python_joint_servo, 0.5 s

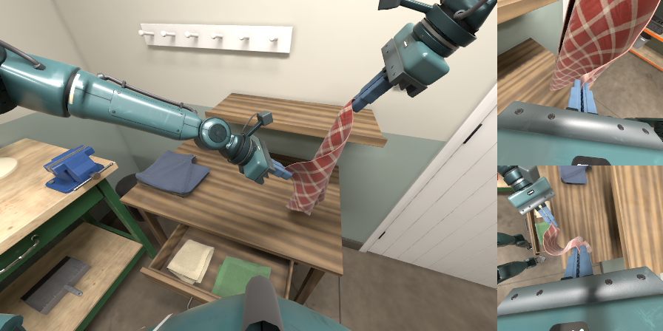R joints 128 55 -101 101 -64 75 -32, 481 -191 1299, 33 38 -87, 94 -23 26, 2. L joints 115 23 -126 106 145 -11 -41, 459 -70 1127, 16 -78 -60, -98 -20 -1, 2. Torso joints 502. Base. Head 3 40. Camera 114 4 1439, 76 4 -64, 5 -100 0
right.servo_j([2.232, 0.955, -1.770, 1.769, -1.120, 1.308, -0.557])
right.gripper.move(0.002)
left.servo_j([2.014, 0.407, -2.193, 1.846, 2.525, -0.187, -0.722])
left.gripper.move(0.002)
torso.move(0.502)
base.move(0.000, 0.000, 0.000)
head.move(0.052, 0.700)

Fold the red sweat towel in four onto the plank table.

right.servo_j([2.223, 1.061, -1.752, 1.894, -1.120, 1.216, -0.533])
right.gripper.move(0.000)
left.servo_j([2.014, 0.522, -2.015, 1.722, 2.407, -0.692, -0.731])
left.gripper.move(0.000)
